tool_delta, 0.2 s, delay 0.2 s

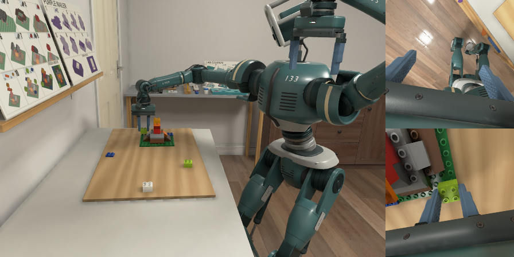R -229 456 1467, -1 100 0, -99 -1 -11, 30. L 307 74 801, 0 100 0, -58 0 82, 110. Base. Camera 1310, 1 29 96, 100 -3 0

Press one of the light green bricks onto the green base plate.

R499499503501501500487 B500500500
